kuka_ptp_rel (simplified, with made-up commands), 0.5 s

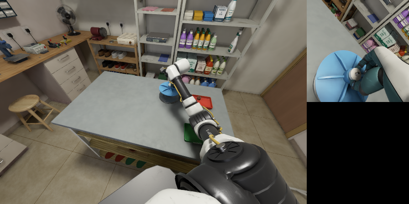R joints 32 38 86 21 -83 23, 544 -517 968, 0 0 -100, 87 -48 0, 13, tips 14 27 124, 15 66 126, 7 43 70, -10 41 62, -21 39 56. Torso joints 358. Base. Head -33 45. Camera 74 -51 1460, 57 -38 -73, -54 -84 1

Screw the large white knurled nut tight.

PTP_REL {A1 15.93, A2 -14.58, A3 -24.85, A4 -37.56, A5 -15.57, A6 45.14}
GRIP(0.0)
SET_middle({middle_x 0.1, middle_y 0.1, middle_z -3.2})
SET_ring({ring_x 0.1, ring_y 0.4, ring_z -4.4})
SET_little({little_x -0.8, little_y 0.9, little_z -3.4})
